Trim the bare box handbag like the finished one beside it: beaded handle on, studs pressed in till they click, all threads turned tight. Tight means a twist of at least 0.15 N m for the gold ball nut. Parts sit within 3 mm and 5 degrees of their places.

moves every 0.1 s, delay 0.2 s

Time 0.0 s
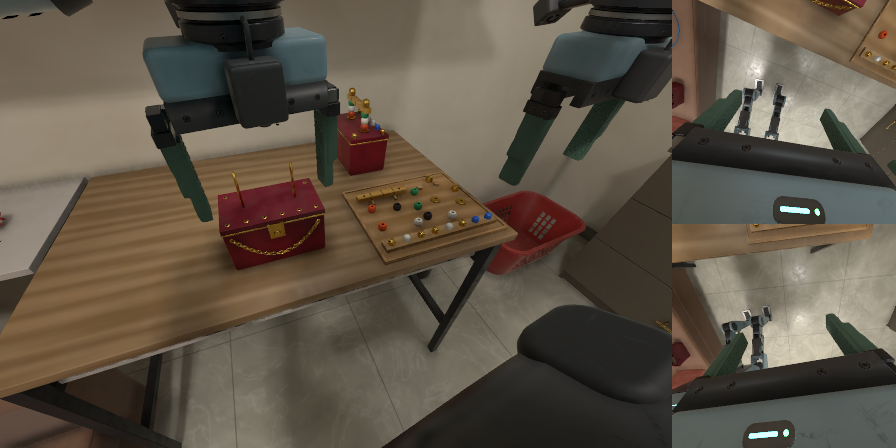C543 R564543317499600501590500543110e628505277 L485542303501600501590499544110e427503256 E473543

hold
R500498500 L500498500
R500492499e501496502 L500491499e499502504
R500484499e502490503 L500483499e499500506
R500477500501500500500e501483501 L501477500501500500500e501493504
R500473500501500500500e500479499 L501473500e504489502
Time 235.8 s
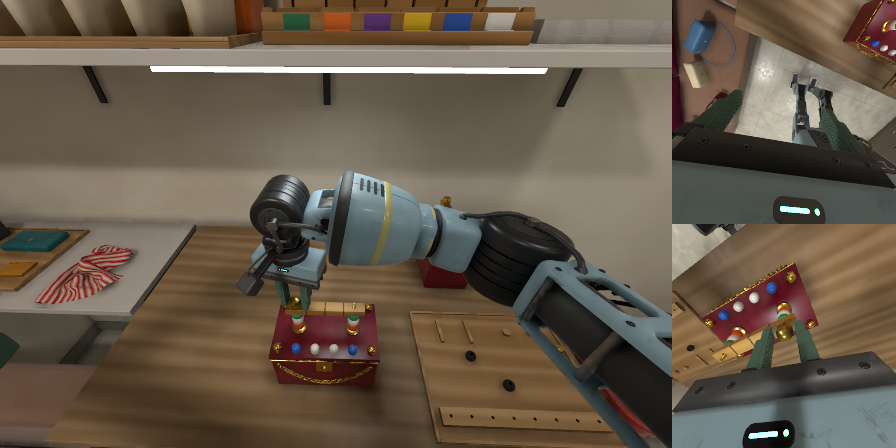C538 R483607327499600500400499510030e559561309 L420556276501600501599499510110e360533239 E493537

R500500500500446500500
R499500500500446500500
R500500500500446500500
R500500500500447500500
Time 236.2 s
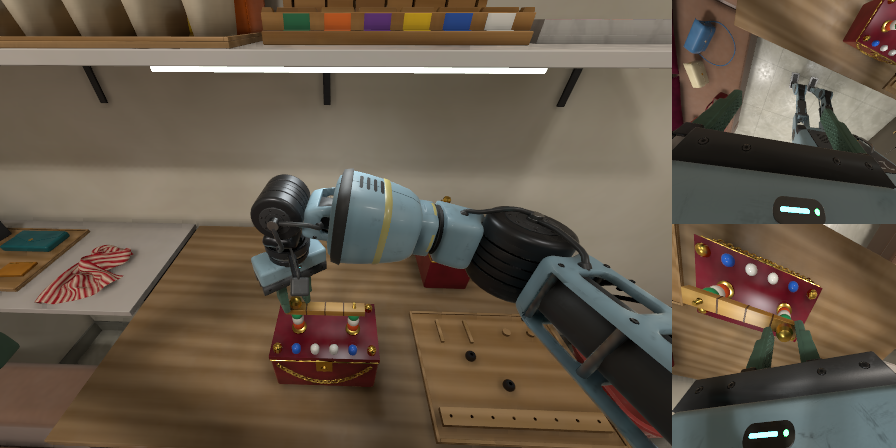C538 R483607327500600500426500433030e559560309 L420556276501600501599499510110e360533239 E493537

R500500500500447501500
R500500500500446501500
R500500500500446500500
R500500500500446500500
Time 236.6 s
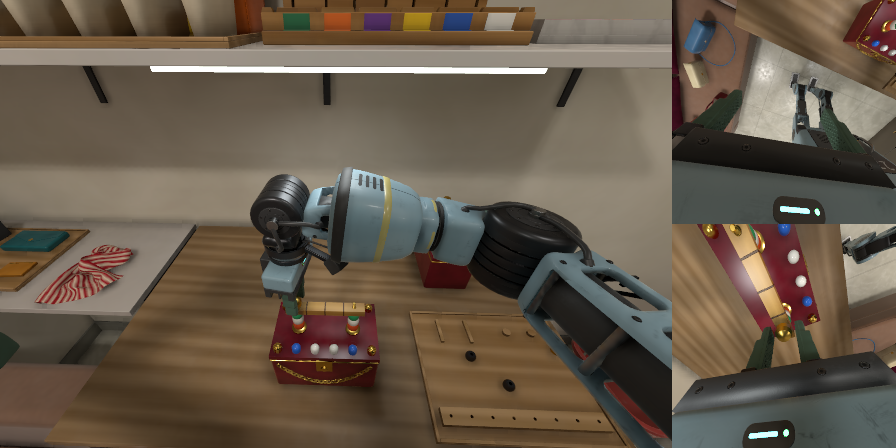C538 R483607327499600500498500400030e559558309 L420556276501600501599499510110e360533239 E493537

R500500500500446501500
R500500500500447501500
R500500500501447500500
R500500500501446500500
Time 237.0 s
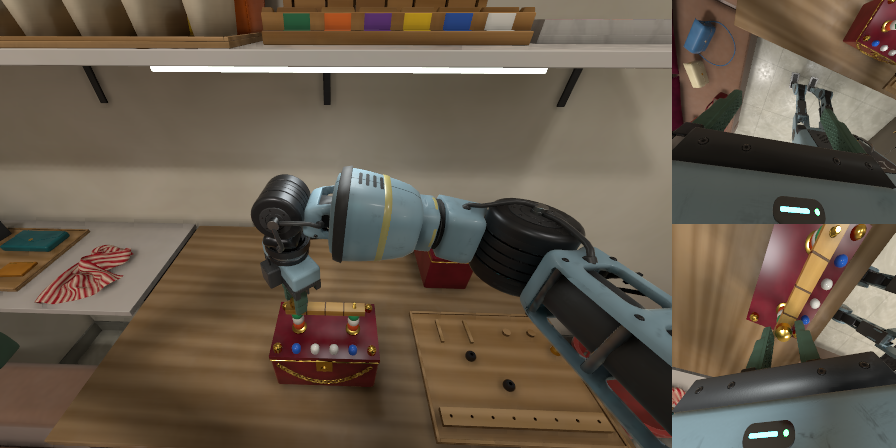C538 R483607327499600500572500431030e559557310 L420556276501600501599499510110e360533239 E493537

R500500500500446500500
R500500500500446500500
R500500500500446500500
R500500500500446500500
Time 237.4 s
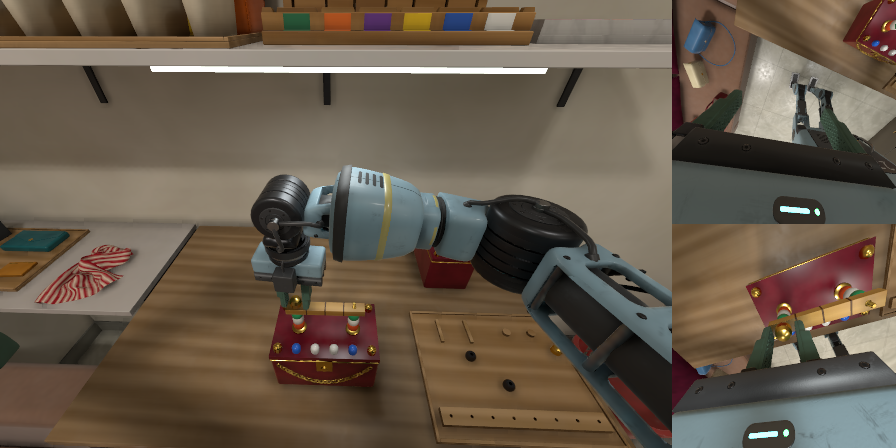C538 R483607327499600500600501506030e559556310 L420556276501600501599499510110e360533239 E493537

R500500500500447500500
R500500500500447500500
R500500500500450500500
R500500500500469500500
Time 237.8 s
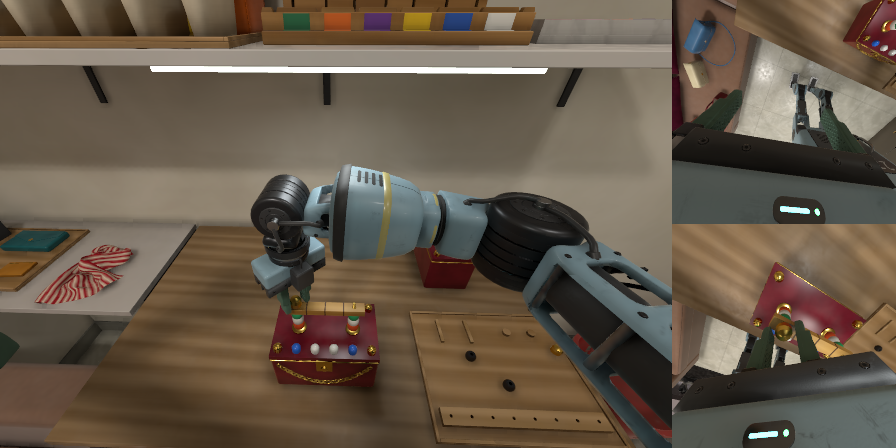C538 R483607327499600500564500577030e559555310 L420556276501600501599499510110e360533239 E493537

R500500500500489500500
hold
hold
R500500500500501500470
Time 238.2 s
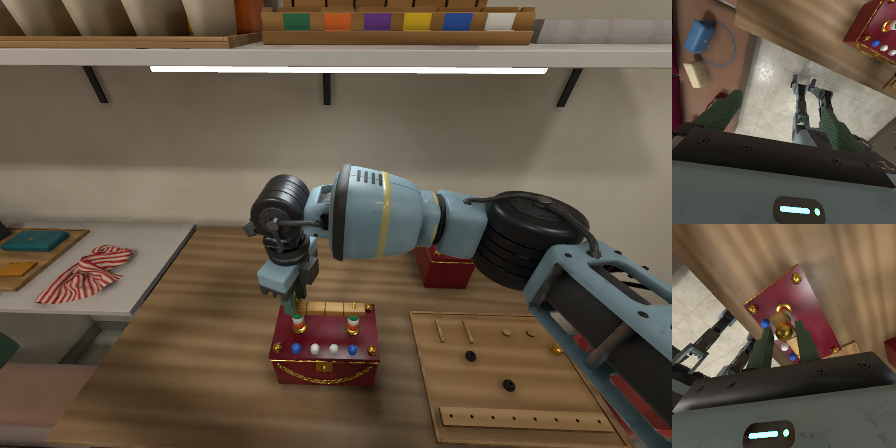C538 R483607327500600500540500592030e559555310 L420556276501600501599499510110e360533239 E493537

hold
hold
hold
R500500500500501500500
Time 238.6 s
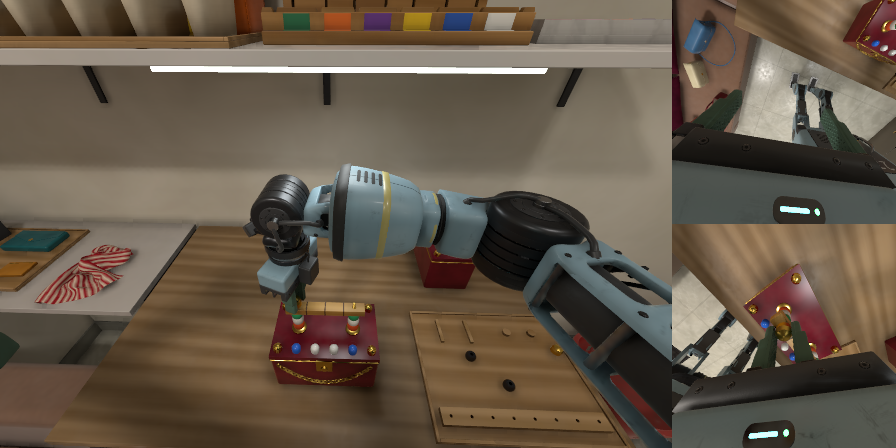C538 R483607327500600500540500591021e559555310 L420556276501600501599499510110e360533239 E493537

R500501500500507500500
R500501500500517500500
R500501500500533500500
R500501500500546500500
R500501500500551500500
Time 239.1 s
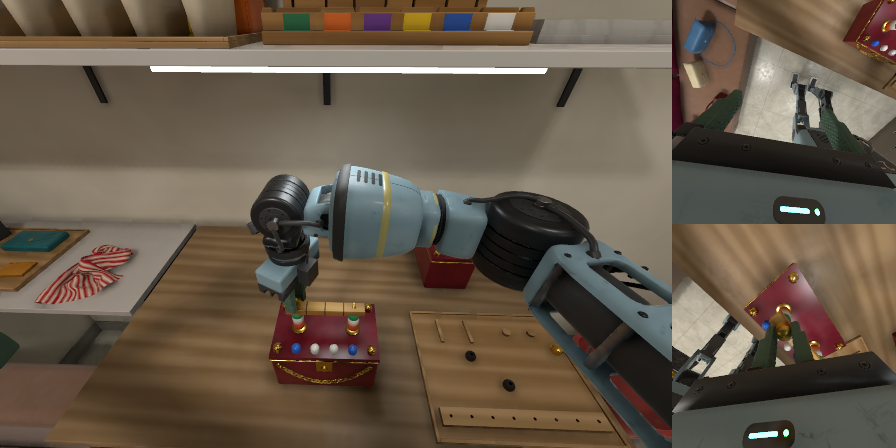C537 R483607327499600500557500582021e559555310 L420556276501600501599499510110e360533239 E493537

R500501500500552500500
R501501500500553500500
R501501500500553500500
R501501500500552500500
